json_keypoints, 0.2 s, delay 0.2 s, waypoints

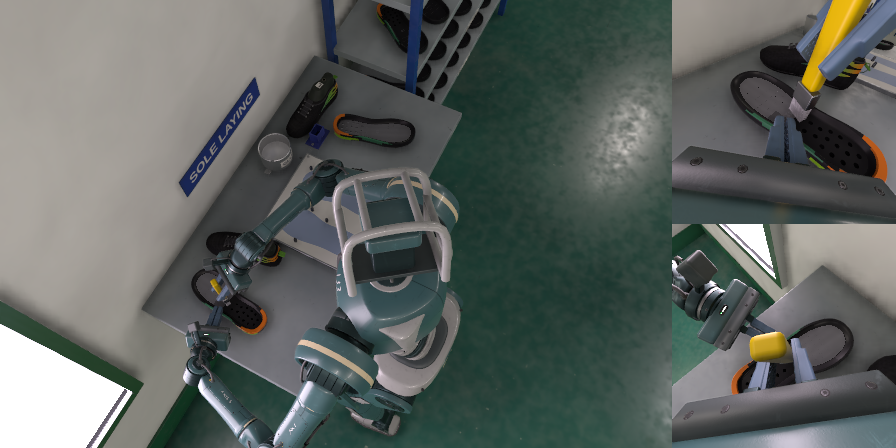R 466 150 115, 32 53 -78, 87 -49 3, 21. L 469 185 35, 36 -83 -44, -92 -39 -2, 3. Base. Camera -169 438 1715, 25 -35 -90, -87 -48 -6
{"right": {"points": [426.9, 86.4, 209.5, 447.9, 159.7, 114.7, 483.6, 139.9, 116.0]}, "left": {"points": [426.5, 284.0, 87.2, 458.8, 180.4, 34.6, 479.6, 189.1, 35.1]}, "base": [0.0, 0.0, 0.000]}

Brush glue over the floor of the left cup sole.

{"right": {"points": [427.9, 90.9, 192.5, 458.6, 158.6, 97.8, 475.9, 148.7, 98.4]}, "left": {"points": [425.7, 284.2, 81.0, 455.3, 180.8, 26.2, 479.6, 190.9, 26.6]}, "base": [0.1, -0.1, 0.000]}
